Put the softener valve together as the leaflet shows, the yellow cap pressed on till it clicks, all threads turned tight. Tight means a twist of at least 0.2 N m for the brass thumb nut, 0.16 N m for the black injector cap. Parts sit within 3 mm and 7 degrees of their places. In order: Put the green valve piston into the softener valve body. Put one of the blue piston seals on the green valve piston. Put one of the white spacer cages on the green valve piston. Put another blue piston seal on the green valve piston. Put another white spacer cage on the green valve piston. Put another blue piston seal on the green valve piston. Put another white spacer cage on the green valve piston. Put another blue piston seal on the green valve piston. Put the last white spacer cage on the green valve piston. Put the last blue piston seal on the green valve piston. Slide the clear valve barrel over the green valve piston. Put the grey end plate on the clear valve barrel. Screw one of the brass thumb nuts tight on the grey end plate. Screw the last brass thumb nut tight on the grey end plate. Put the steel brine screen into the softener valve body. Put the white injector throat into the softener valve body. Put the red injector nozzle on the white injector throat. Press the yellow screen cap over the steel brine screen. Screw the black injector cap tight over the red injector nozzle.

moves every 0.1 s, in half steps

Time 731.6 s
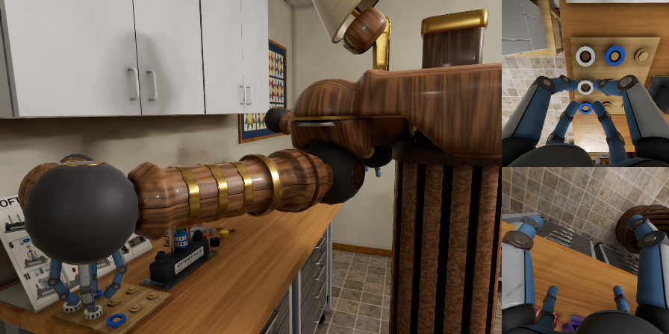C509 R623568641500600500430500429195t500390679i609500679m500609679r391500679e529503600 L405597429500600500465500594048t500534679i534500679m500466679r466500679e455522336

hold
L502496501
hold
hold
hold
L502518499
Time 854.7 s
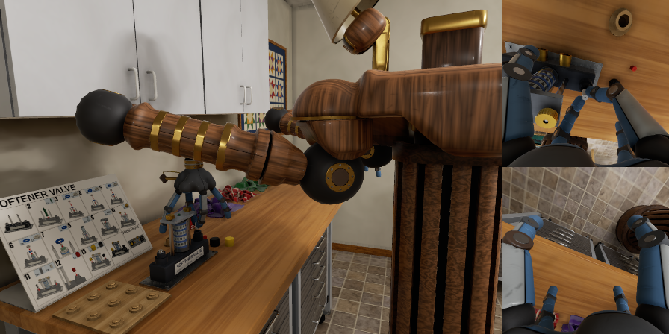C509 R623568641500600500430500429195t500390679i609500679m500609679r391500679e529503600 L453584515500600500445500584009t500514678i615500677m500486678r383500676e430497414

L499514498
L499512498
L501506498
hold
hold
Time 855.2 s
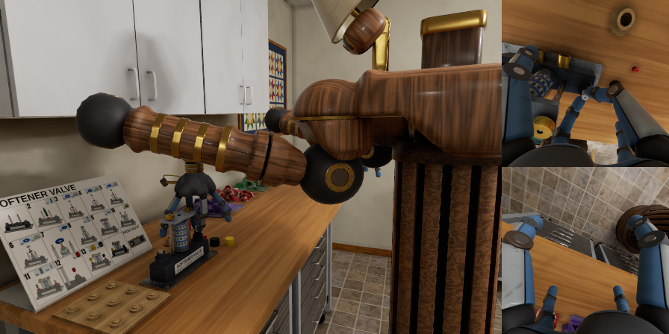C509 R623568641500600500430500429195t500390679i609500679m500609679r391500679e529503600 L453587515500600500445500584009t500514678i615500677m500486678r383500676e429499415

L501502498
L501506498t500495497m501508496r501500501
Lt500498499m500503499r501500500
Lt500501500m500499500r500500499
Lt500501500r499500500
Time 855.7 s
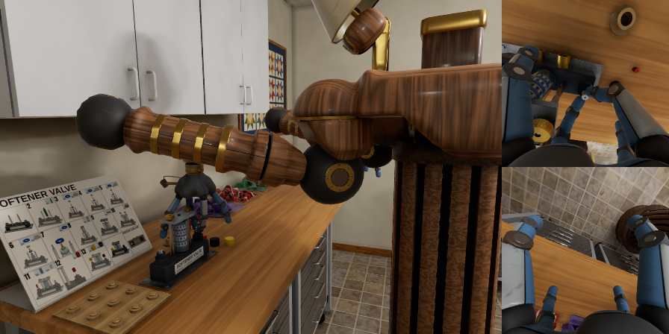C509 R623568641500600500430500429195t500390679i609500679m500609679r391500679e529503600 L453588516500600500445500584011t500515678i615500677m500485679r385500676e429499415

Lt500502500m500498500r499500500
Lt500502500m500498500
Lt500504500m500496500
Li511500494r489500494
Lt500503500i520500489m500497500r481500489
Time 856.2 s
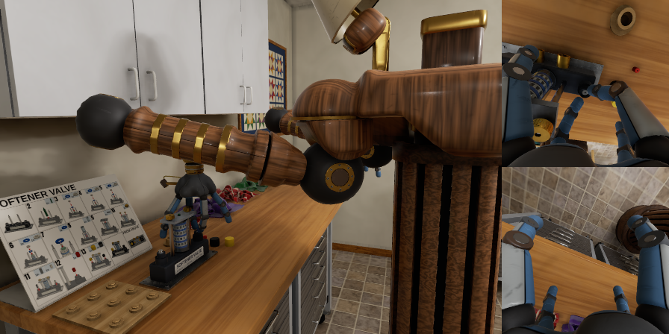C509 R623568641500600500430500429195t500390679i609500679m500609679r391500679e529503600 L453588516500600500445500584019t500519678i617500676m500481678r381500675e429499415

Lm500498500r480500488
Li514500491r483500488
L499490498i512500491
L499472498t500501500i510500492r493500494
L501466510500498500500r496500497
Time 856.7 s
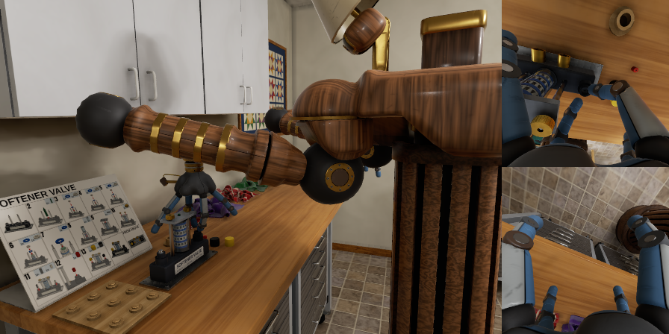C509 R623568641500600500430500429195t500390679i609500679m500609679r391500679e529503600 L453585516500600500445500584023t500521678i642500660m500479678r357500660e430498415

L502474529500494500500i503500497r497500498
L502496549500488500500t500501500m500498500
L501518568500484500500i501500499
L502536579500484500500
L502546579501484502500
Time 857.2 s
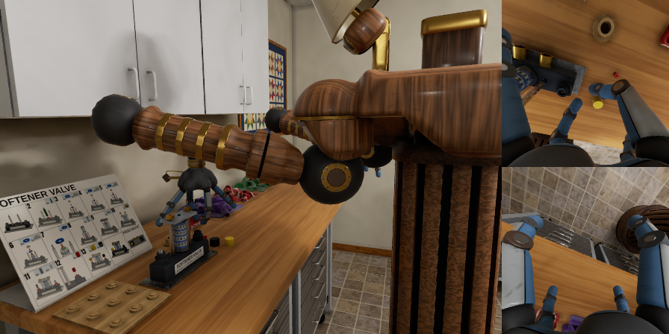C509 R623568641500600500430500429195t500390679i609500679m500609679r391500679e529503600 L453586531501600499436501577025t500522678i645500657m500477678r354500658e431499430

L501550575502482501500
L502550572502482501500
L502542564502486501500
L503532547502490501500
L501518527502494501500
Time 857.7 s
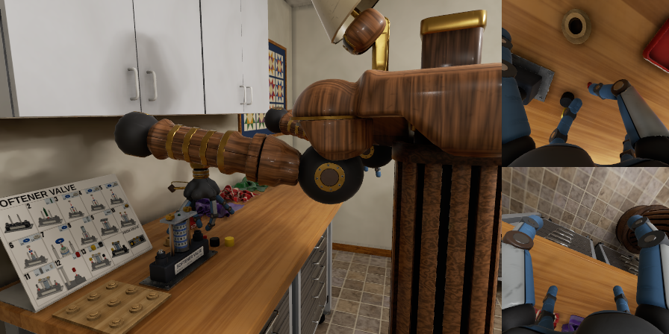C509 R623568641500600500430500429195t500390679i609500679m500609679r391500679e529503600 L454599550500600499426501567026t500522678i646500657m500477678r354500658e434508449

L500508508
hold
hold
hold
hold
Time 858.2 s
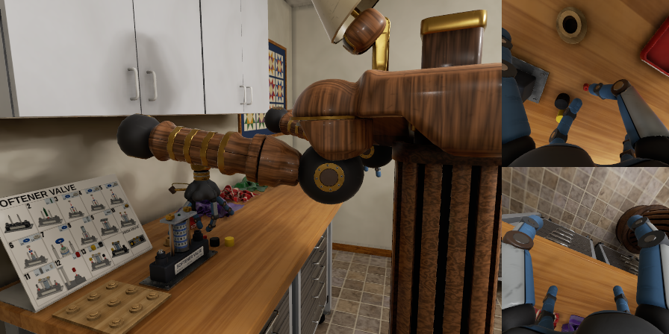C509 R623568641500600500430500429195t500390679i609500679m500609679r391500679e529503600 L453600551500600500425500566026t500522678i646500657m500477678r354500658e434509450

hold
L502498499
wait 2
L501498498
hold
L501500498
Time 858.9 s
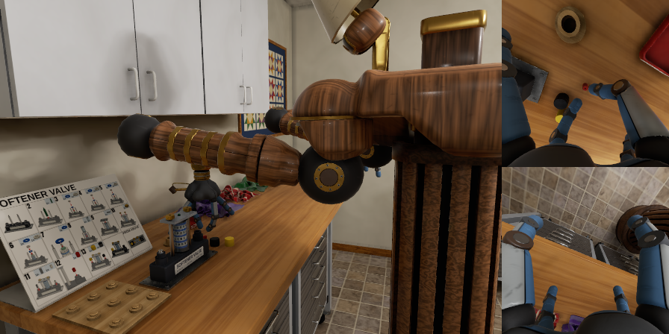C509 R623568641500600500430500429195t500390679i609500679m500609679r391500679e529503600 L454600552500600500425500566026t500522678i646500657m500477678r354500658e434509450

L501514498
L501530498t500498500m500502500
L501538496t500496500m500504500
L499534496
L501520498t500496500m500505500
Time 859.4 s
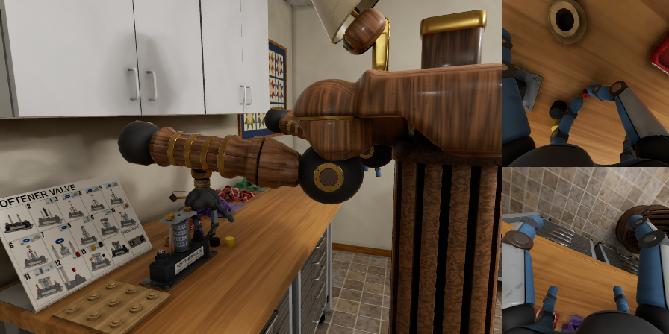C509 R623568641500600500430500429195t500390679i609500679m500609679r391500679e529503600 L453608551500600500425500566019t500519678i646500657m500480679r354500658e434513451

L501504498t500496500m500505500
Lt500496500m500505500
Lt500499500m500503499
Lt500496498i498500503m500507496r503500502
Lt500493496i494500505m500511494r507500506
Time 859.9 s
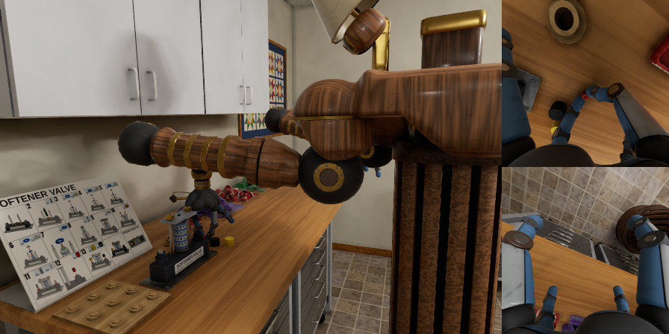C509 R623568641500600500430500429195t500390679i609500679m500609679r391500679e529503600 L454608552500600500425500566010t500515678i645500658m500486678r356500659e434513451

L501496496t500492496i492500506r508500506
L501482489i492500506r508500506
L501464481500504500500i492500506r508500506
L500450458500508500500i492500505r508500505
L499442434500512500500i492500505r508500505
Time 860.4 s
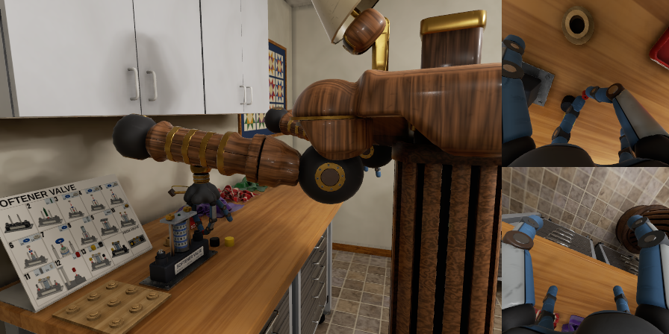C509 R623568641500600500430500429195t500390679i609500679m500609679r391500679e529503600 L453600545500600500428500570009t500514678i631500668m500486678r369500669e433509447

L501438423500516500500i492500505r508500505
L500436421499516498500i493500504r508500505
L500436421499516498500i493500504r509500505
L500440421498516499500i493500504r508500504
L500454427498514499500
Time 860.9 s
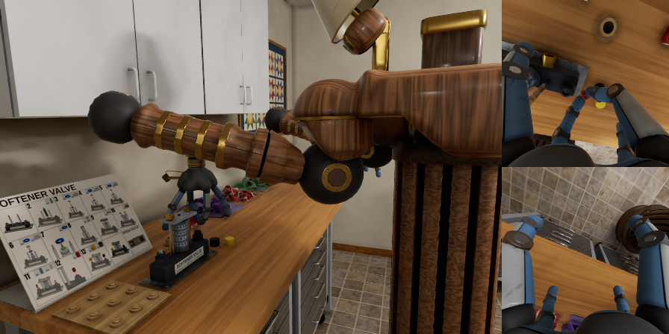C509 R623568641500600500430500429195t500390679i609500679m500609679r391500679e529503600 L453583525500600501439499580009t500514678i621500674m500486678r381500676e431497425

L501474437499512498500i494500503r504500502
L501500452499510498500
L499520467498506501500
L501518481498504501500
hold
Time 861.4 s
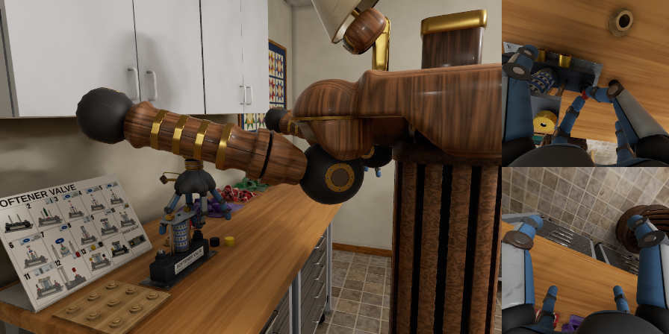C509 R623568641500600500430500429195t500390679i609500679m500609679r391500679e529503600 L453585515500600500445500583009t500514678i616500676m500486678r384500677e430496415

L501498498
hold
hold
L501506498
L501512498
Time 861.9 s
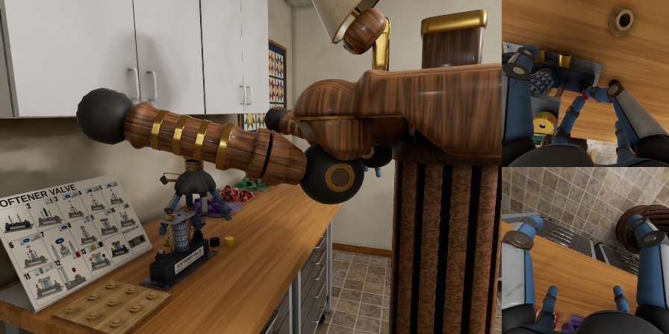C509 R623568641500600500430500429195t500390679i609500679m500609679r391500679e529503600 L453585515500600500445500584009t500514678i616500676m500486678r384500677e430497415

L499514498
L499510498
L501506498
hold
hold
hold
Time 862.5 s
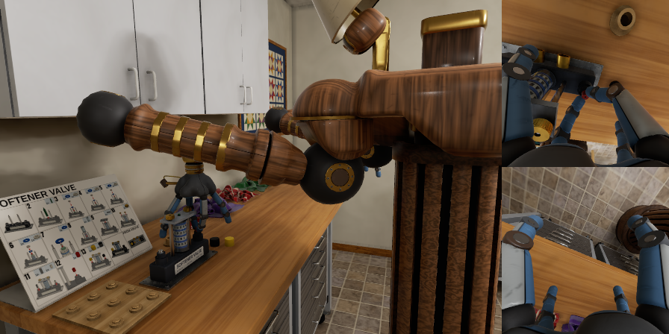C509 R623568641500600500430500429195t500390679i609500679m500609679r391500679e529503600 L453588516500600500445500584009t500514678i616500676m500486678r384500677e430498416

L501500496500498500500t500496498m500504498
Lt500499500m500501500
Lt500501500m500499500
Lt500502500m500499500
Lt500502499m500498499
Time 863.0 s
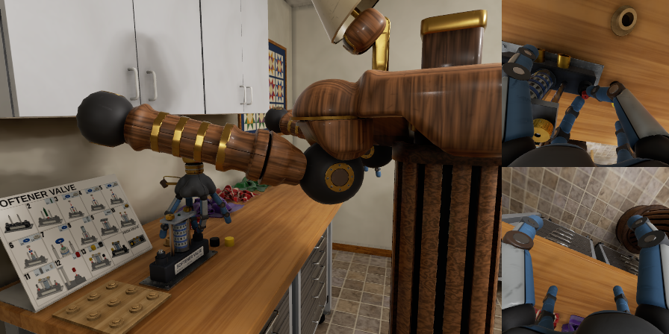C509 R623568641500600500430500429195t500390679i609500679m500609679r391500679e529503600 L453588515500600500444500583012t500516679i616500676m500484678r384500677e430498415

Lt500503499m500497499
Lt500503500m500496500
Lt500503501i514500493m500496501r485500492
L499496498t500503501i517500491m500497501r483500491
L502478499i517500490r480500487e499502502
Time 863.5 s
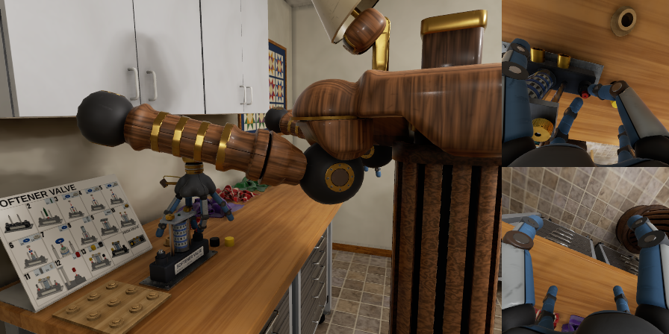C509 R623568641500600500430500429195t500390679i609500679m500609679r391500679e529503600 L453588516500600500444500583021t500520679i627500671m500480678r373500671e430498415

L509460504500502500500i516500489r485500489
L526462519500510500500i513500490m500499500r488500490
L546480537500520500500t500503500m500497500r492500494
L563510551500526500500t500508500i503500497m500491500r495500496
L569536557500528500500t500510500i504500496m500489500
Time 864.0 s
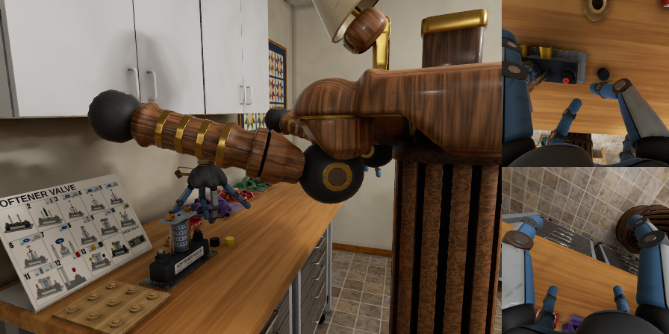C509 R623568641500600500430500429195t500390679i609500679m500609679r391500679e529503600 L464583525500600500458500591033t500527679i642500661m500474678r354500658e431497425

L568556555500528500500t500508500
L562564549502526499500r498500498
L549556538502520499500i503500497
L534538525502514499500
L520520511502508499500
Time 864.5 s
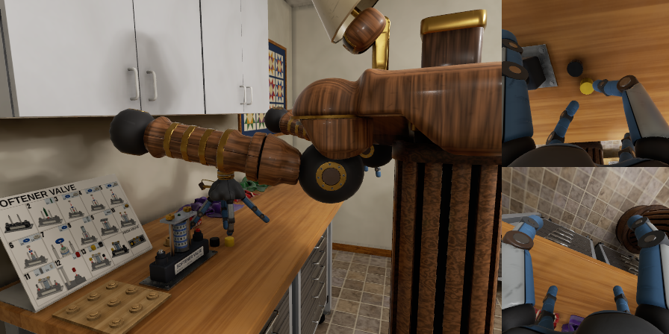C509 R623568641500600500430500429195t500390679i609500679m500609679r391500679e529503600 L477597536500600499476501597046t500533679i641500662m500468678r356500660e433506444

Li503500497
hold
Li503500497
L501500498i503500497
L501516498i503500497
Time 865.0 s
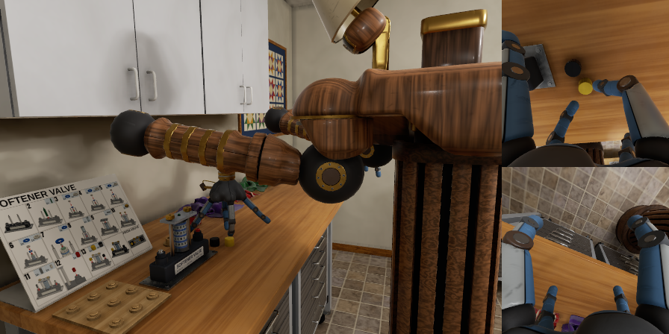C509 R623568641500600500430500429195t500390679i609500679m500609679r391500679e529503600 L477598537500600500477500597046t500533679i639500664m500468678r356500659e433506445

L499534498t500497500i507500494m500502500r498500498
L499542496t500495500m500504500
L499538496t500495500
L501522496t500495500m500504500
L501506498t500495500m500504500
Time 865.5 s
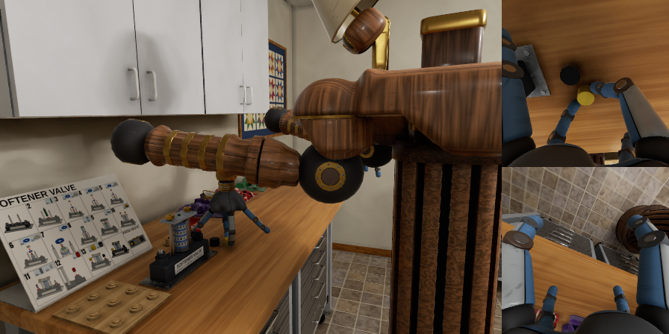C509 R623568641500600500430500429195t500390679i609500679m500609679r391500679e529503600 L477607537500600500477500597035t500526679i646500658m500472679r357500660e432512446

L501498498m500504500
Lt500499500m500501500
Lt500496498i499500501m500505498r498500498
Lt500493496i495500505m500509495r502500502
L501494496t500492496i490500508m500511494r507500505
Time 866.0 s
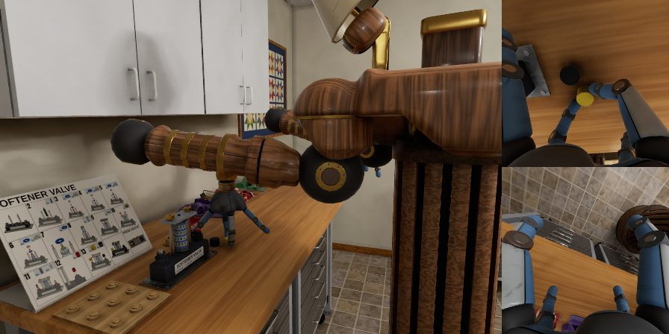C509 R623568641500600500430500429195t500390679i609500679m500609679r391500679e529503600 L477607537500600500477500597029t500523678i645500659m500474678r358500661e432512446

L498476494r508500507
L498452492i492500506r508500506
L495424489500498500500i492500506m499510496r504500503
L494402485i492500505r504500503
L493394483500498500500i492500505
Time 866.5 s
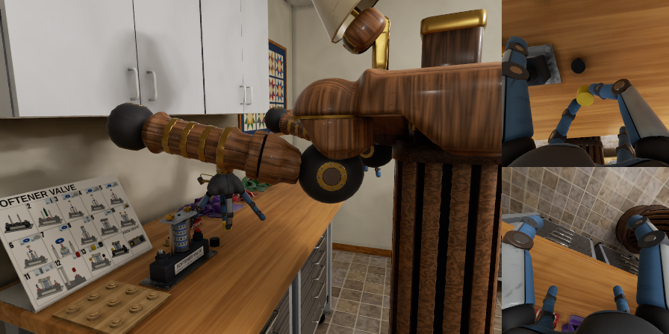C509 R623568641500600500430500429195t500390679i609500679m500609679r391500679e529503600 L476589534500600500476500597029t500523678i629500670m500475678r370500670e432502441

L491392482500498500500i492500504r502500501
L483396471500496500500i492500504
L473404458498492501500i493500504
L460424441498490499500i493500503r503500502
L451444425499490498500r505500503
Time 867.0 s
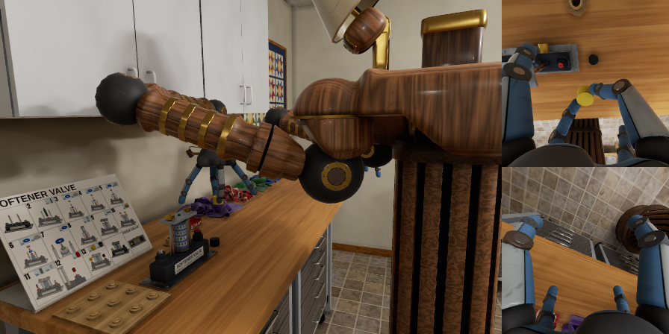C509 R623568641500600500430500429195t500390679i609500679m500609679r391500679e529503600 L470565526500600500471500596029t500523678i619500676m500475678r372500671e434488427

L444464414500488500500e486518408
L440478409498486501500i499500501r502500501e481544407
L440486407498486499500e492532407
L440486409498486501500r501500501e503510401
L440486409498484501500
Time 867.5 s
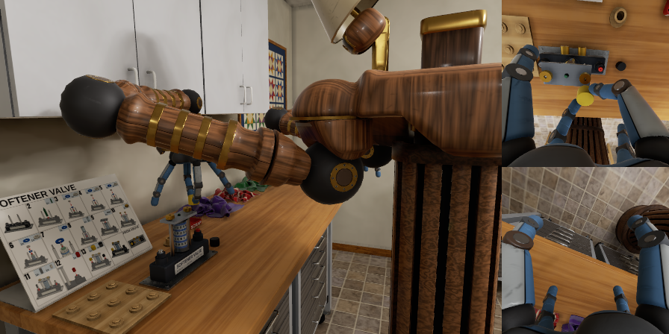C509 R623568641500600500430500429195t500390679i609500679m500609679r391500679e529503600 L452558500500600501458499591029t500523678i616500677m500475678r375500674e432492399

L440488409498484501500r501500500
L440492407498486501500r497500498
L443500410500488500500r497500498
L450526421500488500500r501500500
L458554435498490501500
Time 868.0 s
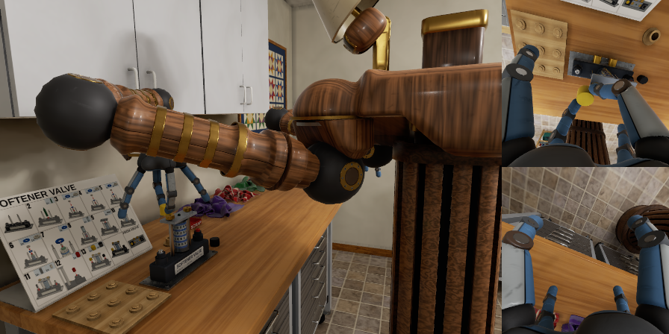C509 R623568641500600500430500429195t500390679i609500679m500609679r391500679e529503600 L436561477500600501446499584029t500523678i616500677m500475678r376500674e437495374

L473580458498494501500
L488594481r504500502
L498582494
L501558498
L504528499r503500501
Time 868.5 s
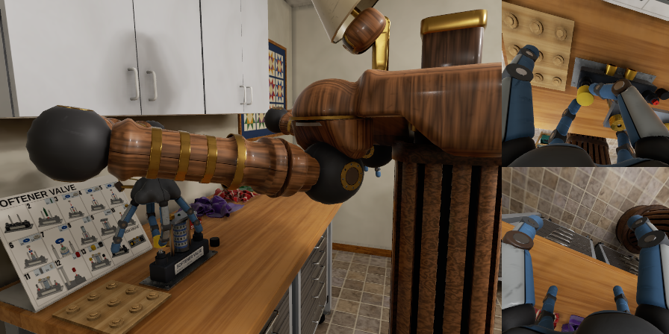C509 R623568641500600500430500429195t500390679i609500679m500609679r391500679e529503600 L433581473500600500445500584029t500523678i616500677m500475678r381500676e436506368

L504508499
hold
Lr502500501
hold
L499504498e495514506
L500512500
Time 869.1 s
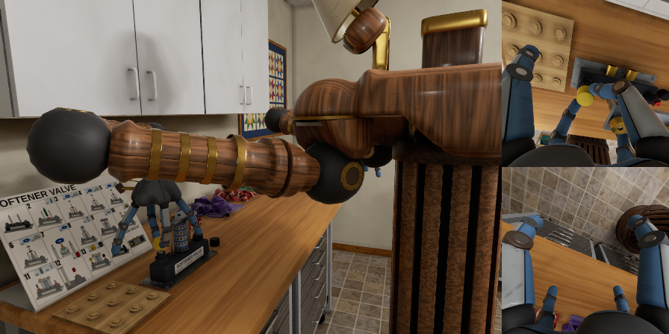C509 R623568641500600500430500429195t500390679i609500679m500609679r391500679e529503600 L433582473500600500445500584029t500523678i616500677m500475678r384500677e436508369

L502516499
L502514499
L501514498
L501512498
L501508498
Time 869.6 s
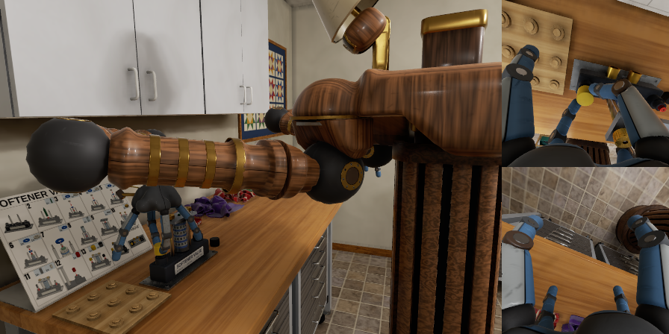C509 R623568641500600500430500429195t500390679i609500679m500609679r391500679e529503600 L433586473500600500445500584029t500523678i616500677m500475678r384500677e435510369

hold
hold
hold
L501502498t500487493i503500498m500519490r496500498
L501508498t500479488i504500498m500530482
L502512499t500477486i502500499m499533479r498500499
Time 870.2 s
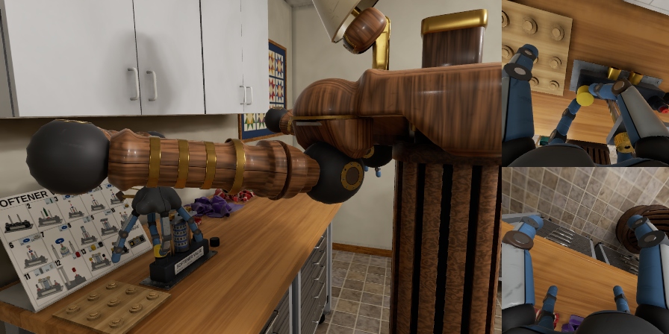C509 R623568641500600500430500429195t500390679i609500679m500609679r391500679e529503600 L433588473500600500445500584027t500522678i618500676m501476678r382500676e435511369

L502514499i499500500r501500500
L501516498r502500501
L501520498t500478487i498500501r502500501
hold
L501518498
